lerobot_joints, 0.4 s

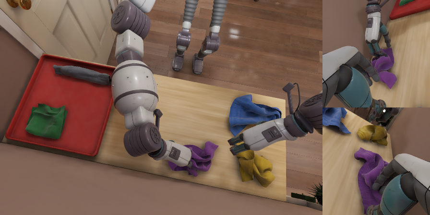R joints 93 19 -46 52 79 -76 -55, 938 -103 33, 0 1 -100, 29 96 0, 38, tips 21 29 153, 29 87 155, 6 87 155. L joints 117 41 -90 85 95 -51 -12, 859 116 133, -1 0 -100, -60 80 0, 44, tips 21 -26 153, 30 -90 155, 6 -90 154. Torso joints 400. Base. Camera 980 -177 765, -29 -1 -96, -14 99 3
{"right_j1.pos": 93.3, "right_j2.pos": 19.1, "right_j3.pos": -46.1, "right_j4.pos": 51.8, "right_j5.pos": 79.1, "right_j6.pos": -76.1, "right_j7.pos": -55.0, "right_grip.pos": 32, "right_thumb_x.pos": 21.4, "right_thumb_y.pos": 29.1, "right_thumb_z.pos": 153.4, "right_index_x.pos": 29.4, "right_index_y.pos": 87.3, "right_index_z.pos": 154.9, "right_middle_x.pos": 5.9, "right_middle_y.pos": 87.0, "right_middle_z.pos": 154.9, "left_j1.pos": 116.6, "left_j2.pos": 41.0, "left_j3.pos": -90.3, "left_j4.pos": 84.5, "left_j5.pos": 95.2, "left_j6.pos": -51.1, "left_j7.pos": -12.0, "left_grip.pos": 37, "left_thumb_x.pos": 20.9, "left_thumb_y.pos": -25.5, "left_thumb_z.pos": 153.0, "left_index_x.pos": 29.9, "left_index_y.pos": -90.1, "left_index_z.pos": 154.7, "left_middle_x.pos": 5.5, "left_middle_y.pos": -90.0, "left_middle_z.pos": 154.2, "t1.pos": 400.0, "forward.pos": 0.0, "left.pos": 0.0, "turn_left.pos": 0.0}

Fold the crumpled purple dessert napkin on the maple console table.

{"right_j1.pos": 92.7, "right_j2.pos": 18.9, "right_j3.pos": -46.0, "right_j4.pos": 51.4, "right_j5.pos": 78.9, "right_j6.pos": -75.5, "right_j7.pos": -55.6, "right_grip.pos": 32, "right_thumb_x.pos": 21.6, "right_thumb_y.pos": 29.0, "right_thumb_z.pos": 153.5, "right_index_x.pos": 29.4, "right_index_y.pos": 87.4, "right_index_z.pos": 155.0, "right_middle_x.pos": 5.9, "right_middle_y.pos": 87.1, "right_middle_z.pos": 155.2, "left_j1.pos": 116.6, "left_j2.pos": 41.0, "left_j3.pos": -90.2, "left_j4.pos": 84.5, "left_j5.pos": 95.2, "left_j6.pos": -51.1, "left_j7.pos": -12.0, "left_grip.pos": 37, "left_thumb_x.pos": 21.0, "left_thumb_y.pos": -25.2, "left_thumb_z.pos": 153.0, "left_index_x.pos": 29.9, "left_index_y.pos": -89.7, "left_index_z.pos": 154.6, "left_middle_x.pos": 5.6, "left_middle_y.pos": -89.7, "left_middle_z.pos": 154.6, "t1.pos": 400.0, "forward.pos": 0.0, "left.pos": 0.0, "turn_left.pos": 0.0}
